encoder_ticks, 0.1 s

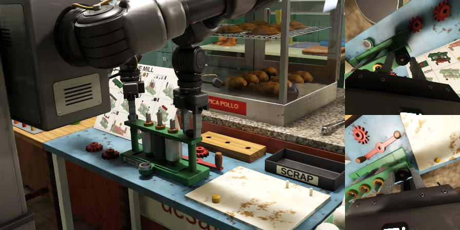R joints 105 23 -119 126 -63 -2 -157, 412 -176 156, 0 0 -100, -25 -97 0, 43. L joints 99 11 -110 117 -70 0 153, 421 85 155, 0 0 -100, 66 75 0, 43. Torso joints 803. Base. Camera -442 -908 557, 69 65 -30, 67 -74 -5
3244,2312,689,3487,1330,2023,267,43,3180,2172,801,3380,1249,2051,3789,43,803,0,0,2048

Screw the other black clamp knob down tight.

3244,2312,689,3486,1331,2023,261,43,3179,2173,801,3381,1249,2051,3794,43,804,0,0,2048
